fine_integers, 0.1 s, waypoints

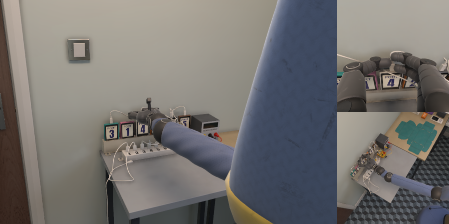R 1037 -464 171, 89 -43 -18, -44 -90 0, 1, tips 0 -15 158, 15 4 160, -15 13 160. Base. Camera 48 349 602, 67 -67 -31, -70 -72 4
103748,-46387,17059,21564,-4975,18034,50,0,-1454,15798,1517,387,15979,-1517,1306,15995,0,0,0

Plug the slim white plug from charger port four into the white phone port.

103778,-46453,16992,21645,-4782,18099,0,0,-463,15276,1517,-351,15527,-1517,301,15524,0,1,-2
